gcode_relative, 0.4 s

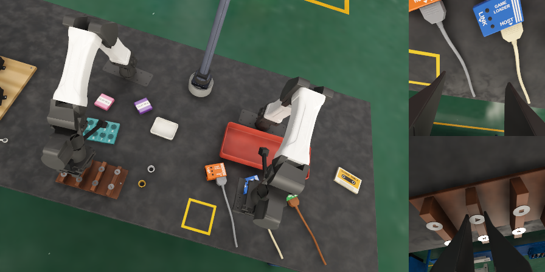R 477 -239 40, 34 3 -94, -6 100 1, 19. L 397 295 131, 10 1 -99, -6 100 0, 75. Camera 643 97 893, -44 0 -90, -33 93 15

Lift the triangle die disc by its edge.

T1 G91 G1 X1.7 Y0.3 Z0.8 A0.1 B-0.2 C-0.1 S16.5
